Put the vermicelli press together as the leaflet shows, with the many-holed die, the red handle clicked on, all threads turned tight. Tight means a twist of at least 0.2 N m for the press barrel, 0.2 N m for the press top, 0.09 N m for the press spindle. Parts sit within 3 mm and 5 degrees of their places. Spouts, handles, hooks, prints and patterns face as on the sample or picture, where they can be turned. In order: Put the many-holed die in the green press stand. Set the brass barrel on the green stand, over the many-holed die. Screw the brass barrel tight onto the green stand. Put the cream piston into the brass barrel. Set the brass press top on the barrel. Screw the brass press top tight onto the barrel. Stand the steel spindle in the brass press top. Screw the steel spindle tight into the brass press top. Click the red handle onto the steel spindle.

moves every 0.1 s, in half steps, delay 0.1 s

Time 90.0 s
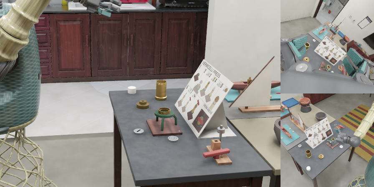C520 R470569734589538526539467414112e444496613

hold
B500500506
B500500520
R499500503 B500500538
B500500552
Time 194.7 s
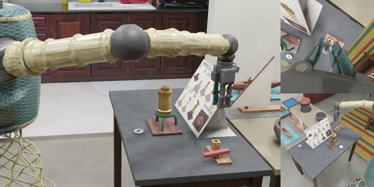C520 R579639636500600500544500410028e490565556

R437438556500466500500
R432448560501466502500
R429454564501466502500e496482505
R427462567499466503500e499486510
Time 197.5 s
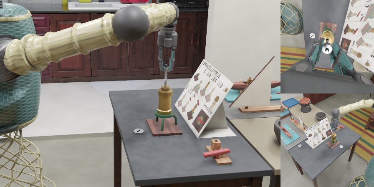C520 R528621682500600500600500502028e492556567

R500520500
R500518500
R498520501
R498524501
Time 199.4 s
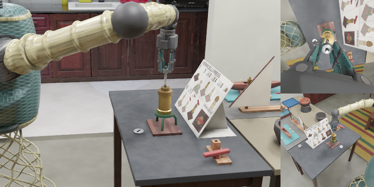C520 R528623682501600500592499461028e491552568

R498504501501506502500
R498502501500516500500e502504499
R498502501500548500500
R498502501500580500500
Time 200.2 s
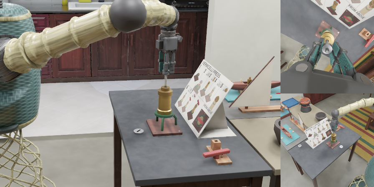C520 R529624681500600500525500403028e489547570

R500502500500598500500
R499502498498598501500
R499502498498598501500
R499502498498598501500e491474511
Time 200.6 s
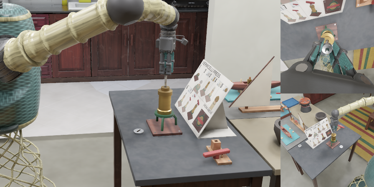C520 R529624681500600500453500412028e486540572

R499502498498596501500
R499502498498596501500
R499502498498598501500
R499502498498594501500
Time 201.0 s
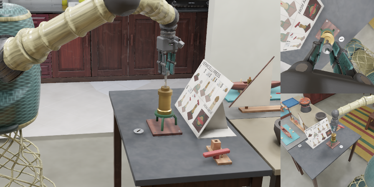C520 R528625681500600500406500467028e483533575

R499502498498572501500e491478511
R499502498498546501500
R501500497498524501500
hold
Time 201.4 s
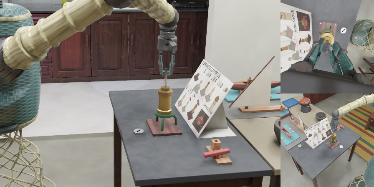C520 R528625681500600500400500505028e482530577

hold
R501500497498494501514
R501500497498482501500
R500500500500448500500
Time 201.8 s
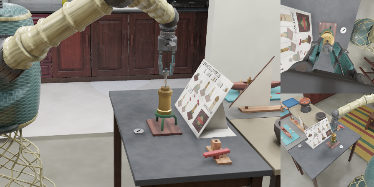C520 R529625680500600500400500500042e482530576

R498500501500414500500
R498500501500398500500
R498500501500396500500
R498500501500396500500e516540485
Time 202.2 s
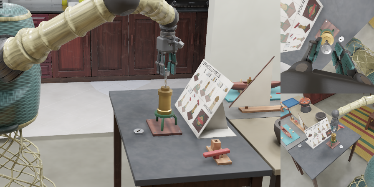C520 R528625680500600500424500435042e485537573

R498500501500396500500
R501502502500396500500
R499500503500396500500
R499500503500396500500
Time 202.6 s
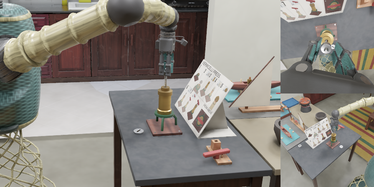C520 R528625681500600500493500400042e488544570

R500500500500396500500e512534489
R500500500500396500500
R500500500500396500500
R498500501500396500500
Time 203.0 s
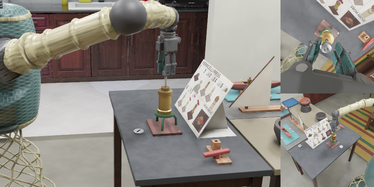C520 R528625681500600500567500425042e490551568

R498500501500396500500
R498500501500396500500e510530493
R498500501500396500500
R500500500500396500500
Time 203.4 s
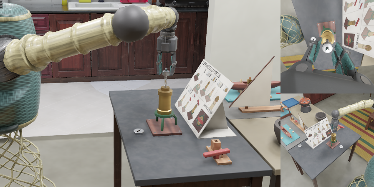C520 R528625681500600500600500495042e492556567

R499500503500396500500
R499500503500396500500
R498500501500396500500e508526497
R500500500500396500500
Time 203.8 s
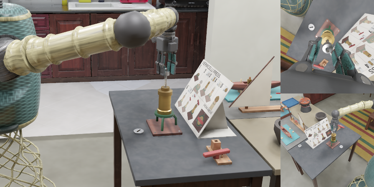C520 R528625681500600500574500568042e493561566

R500500500500396500500
R498500501500396500500
R498500501500396500500
R498500501500396500500e507522503
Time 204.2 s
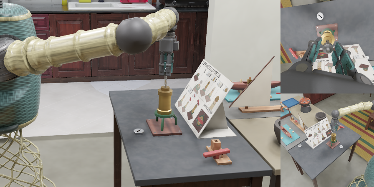C520 R528625681500600500503500600042e494565566

R501500502500396500500
R500500500500396500500
R498500501500402500500
R498500501500424500500
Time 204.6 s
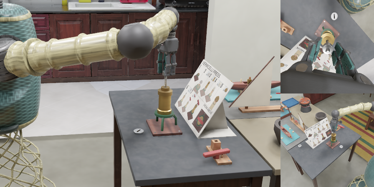C520 R528625681500600500432500574042e495569565

R499500503500450500475
R499500503500480500500
R498500501500508500500e502506499
R500500500500550500500
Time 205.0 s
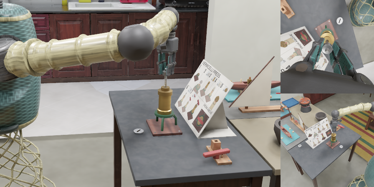C520 R528626681500600500420500560028e495570566

R500500500500584500500
R500500500499598498500
R500500500500602500500e496486501
R500500500500602500500
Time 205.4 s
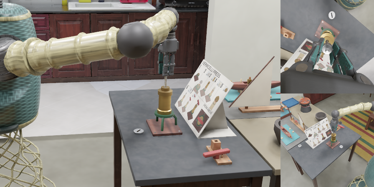C520 R528626681500600501477499597028e495567566

R500500500497602499500
R500500500498602501500
R499500498498600501500e497486502
R499500498498600501500
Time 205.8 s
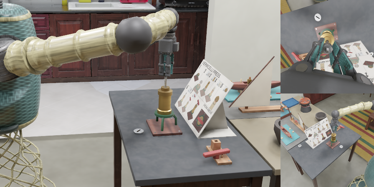C520 R528626681500600501551499586028e494563566

R499502498498602501500
R499502498498602501500
R499502498498600501500e496484505
R499502498498600501500
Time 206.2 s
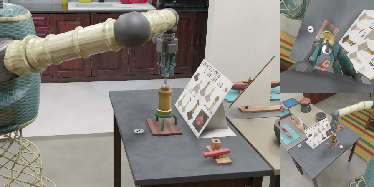C520 R528627681500600501596499526028e492559566

R499502498498600501500
R499502498498602501500
R499502498498602501500e494480506
R499502498499600503500
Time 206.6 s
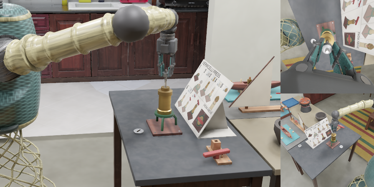C520 R528627681501600501587499451028e491554568

R498502497499600503500
R498502497499602503500
R497502499499602503500e494478506
R497502499498600501500
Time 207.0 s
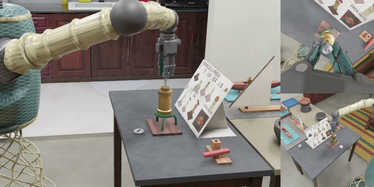C520 R528628681501600500529500404028e490549569

R497502499498602501500
R497502499500606500500
R497502499500606500500e489474509
R497502499501606502500
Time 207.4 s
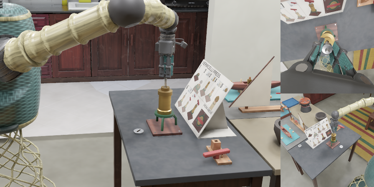C520 R528628681501600500452500412028e487543572

R497502499501606502500
R497502499500606500500
R497502499498606501500e487468516
R497502499498600501500
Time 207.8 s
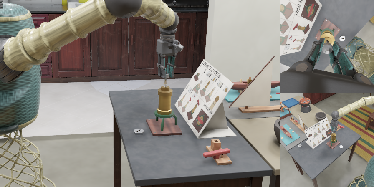C520 R528628681500600500403500474028e485536575

R497502499500578500500
R497500499498552501500
R498500501498526501500
hold
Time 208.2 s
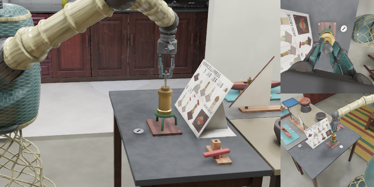C520 R528629681500600500401500516028e482531577

hold
R499500498500494500514
R499500498500482500500
R498500501498448501500
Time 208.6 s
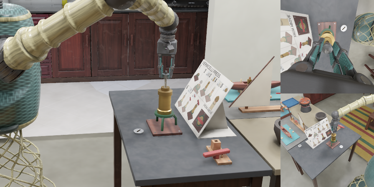C520 R528629681500600500401500511043e483532577

R499500503498412501500e518536483
R501500502500396500500
R502500499500394500500
R497500499500394500500
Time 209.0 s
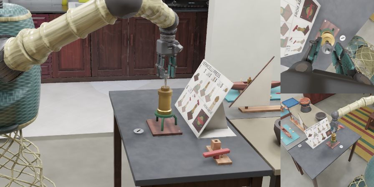C520 R528629681500600499419500442042e486539574

R498500501500394500500
R500500500501394502500
R500500500501394502500e512536485
R498500501500396500500
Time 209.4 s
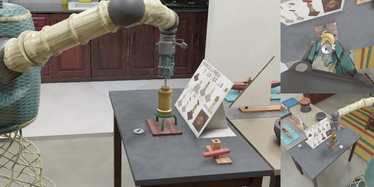C520 R528629681500600500486500401042e489546570

R499500503502398499500
R498498501500400500500
R500500500500400500500
R500500500500400500500e511532491
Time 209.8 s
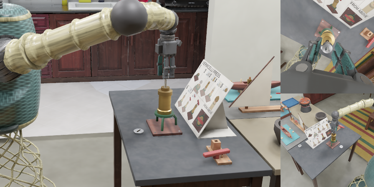C520 R528629681500600500559500419042e490551569

R500500500500398500500
R500502500500398500500
R498500501500400500500
R497498502500400500500
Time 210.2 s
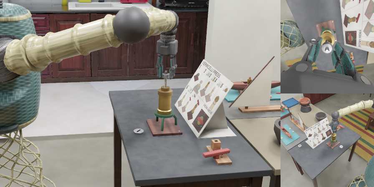C520 R528629681500600500599500483042e492557567

R498498501500400500500
R500500500500398500500e507526496
R501502502500398500500
R501500502501400502500
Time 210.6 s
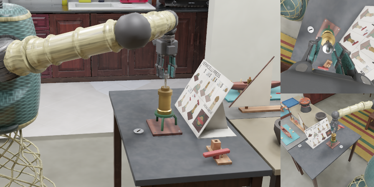C520 R528629681500600500582500557042e493562566

R498498501500400500500
R498498501500400500500
R500500500500398500500e506522498
R500500500500398500500
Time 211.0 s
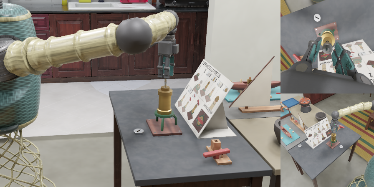C520 R528628681500600500520500598042e494566566

R500502500500400500500
R498500501500400500500
R498500501500398500500
R498498501500402500500e504518499
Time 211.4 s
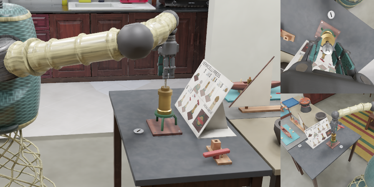C520 R528629681500600500446500584042e495569566

R500498500500424500500
R500500500500452500475
hold
R498500501500508500500
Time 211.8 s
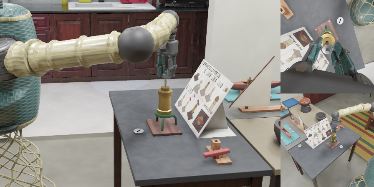C520 R528628681500600500418500557029e496571565

R500502500500550500500
R500502500500584500500
R501502502500598500500e498492501
R501502502500602500500
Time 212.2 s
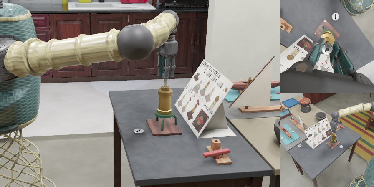C520 R528629681500600500457500590029e495569566

R500502500500604500500
R500502500499604498500
R502502499500602500500
R502502499500602500500e497488502
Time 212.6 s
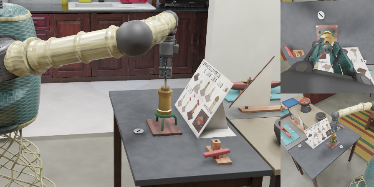C520 R528629681500600501533499594029e494565566

R502502499498602501500
R501502497498602501500
R501502497497602499500
R501502497497602499500e498486504
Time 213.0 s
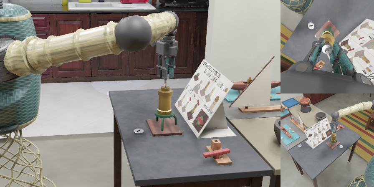C520 R528630682500600501589500545028e493561567

R501502497498602501500
R499502496498602501500
R498502497498602501500
R498502497498602501500
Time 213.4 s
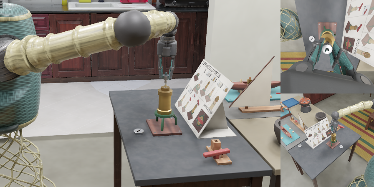C520 R528630682500600501595500470028e492557567

R498502497498600501500
R498502497498600501500e494480506
R498502497498602501500
R496502498498602501500
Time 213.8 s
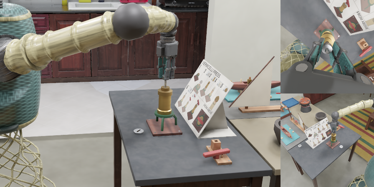C520 R529630681501600500548500412028e491552569

R496502498498602501500
R496502498498604501500e493478507
R496502498498606501500
R496502498498606501500
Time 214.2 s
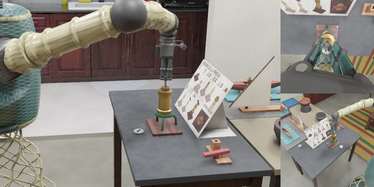C520 R529631681501600500472500404028e489547571

R497502499498606501500
R497502499500606500500
R497502499500606500500e489472512
R497502499498606501500
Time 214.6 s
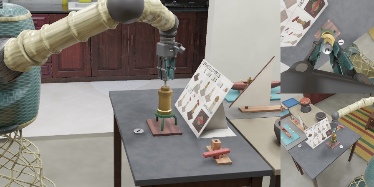C520 R528631681500600500411500454028e487540574

R497502499500602500500
R497502499500580500500
R498502501498552501500
R498502501498526501500
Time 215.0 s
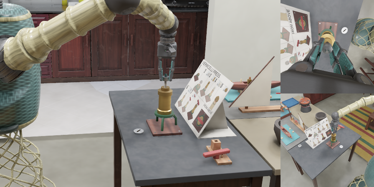C520 R528632681500600500401500513028e484534577

hold
hold
R498500501501494502514
R498500501500482500500
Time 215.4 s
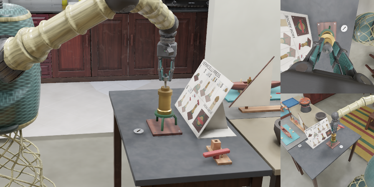C520 R528632681500600500401500515029e484534577

R498500501500446500500e511524488
R500500500500412500500
R502500499500398500500
R500500500500394500500
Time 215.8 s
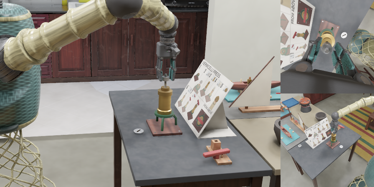C520 R528632681500600500409500459042e486539574

R498498501500394500500
R498500501500394500500e513538484
R500500500500394500500
R500502500500394500500
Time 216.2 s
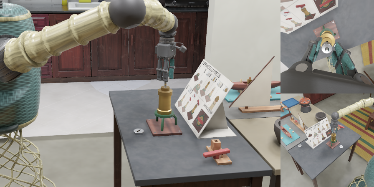C520 R528632681500600500467500406042e489547571

R500500500500396500500
R499498503500398500500
R499500503500398500500e509530492
R500500500500398500500
